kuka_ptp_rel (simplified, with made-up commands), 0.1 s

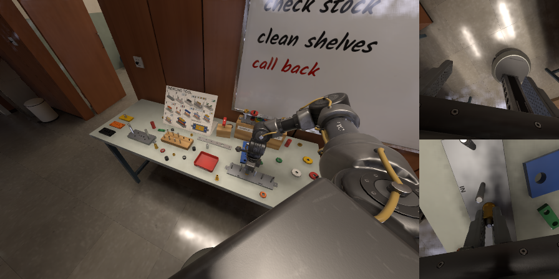R joints 78 60 -120 104 -52 -15 -88, 399 -433 47, 0 0 -100, 63 -78 0, 13. L joints -27 138 29 105 -70 38 136, 466 429 471, 0 0 -100, 0 -100 0, 110. Torso joints 900. Base. Head -28 46. Camera 121 -38 747, 61 -33 -72, -47 -88 0

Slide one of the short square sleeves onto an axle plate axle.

R: GRIP(6.1)
